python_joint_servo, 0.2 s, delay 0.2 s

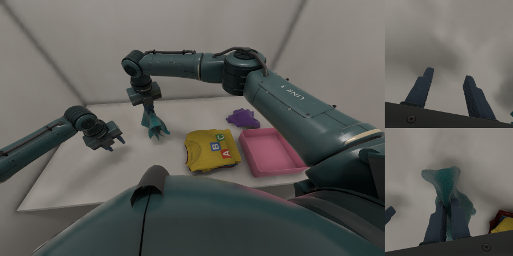R joints 90 -1 -96 59 88 -79 46, 552 59 955, 14 5 -99, 27 -96 -1, 9. L joints 54 49 -66 102 60 -83 -104, 481 231 853, 18 -3 -98, 44 -89 10, 46. Torso joints 409. Base. Head -14 50. Camera 104 -19 1332, 62 -16 -77, -24 -97 0
right.servo_j([1.579, -0.023, -1.670, 1.037, 1.532, -1.380, 0.800])
right.gripper.move(0.009)
left.servo_j([0.950, 0.850, -1.160, 1.787, 1.048, -1.440, -1.821])
left.gripper.move(0.046)
torso.move(0.409)
base.move(0.000, 0.000, 0.000)
head.move(-0.245, 0.873)

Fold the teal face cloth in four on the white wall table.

right.servo_j([1.590, -0.016, -1.659, 1.056, 1.533, -1.397, 0.803])
right.gripper.move(0.004)
left.servo_j([0.945, 0.848, -1.163, 1.783, 1.043, -1.434, -1.822])
torso.move(0.412)
